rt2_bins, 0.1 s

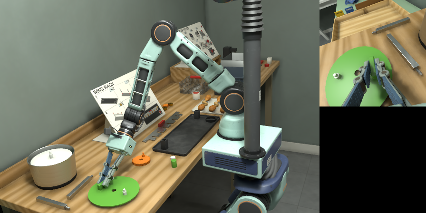R 403 379 35, 3 76 -65, 100 -4 -1, 13. Base. Camera -429 1170 714, 53 -77 -34, -84 -54 -9

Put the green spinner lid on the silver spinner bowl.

0 128 127 129 128 128 128 255 128 128 128
